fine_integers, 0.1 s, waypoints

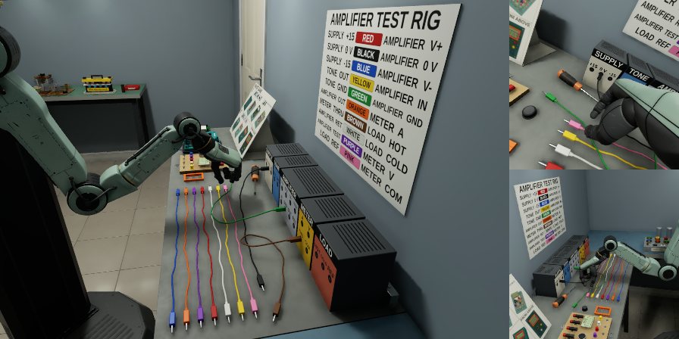R 384 467 62, -15 14 -98, 78 63 -3, 7, tips 19 37 149, 21 75 150, 8 52 89, -13 49 79. Base. Camera 944 -334 576, -44 78 -44, 87 49 1
38393,46695,6174,-12727,-26524,-973,740,1893,3719,14887,2078,7515,15039,810,5224,8921,-1331,4875,7923,0,0,0

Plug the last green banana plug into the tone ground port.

37688,48394,8670,-12723,-26532,-974,742,1881,3744,14887,2069,7550,15034,806,5226,8935,-1329,4882,7860,-27,1,4
